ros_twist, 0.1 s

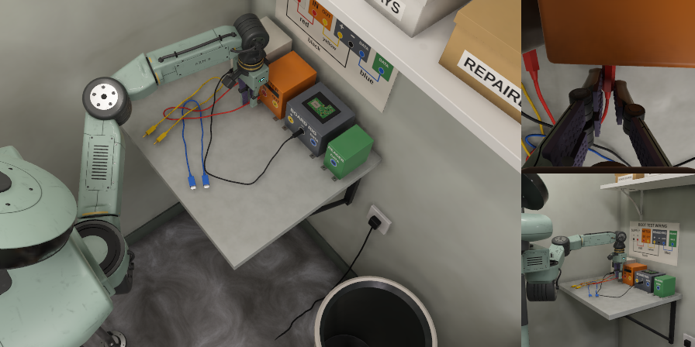R 782 228 59, 1 0 -100, 5 -100 0, 11. Base. Camera 235 -485 1196, 32 39 -86, 80 -60 3

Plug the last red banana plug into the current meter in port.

twist: {linear: {x: 0.022, y: -0.002, z: 0.003}, angular: {x: 0.00, y: 0.00, z: 0.00}}
gripper: {position: 0.000}
cmd_vel: {linear: {x: 0.000, y: 0.000}, angular: {z: 0.00}}
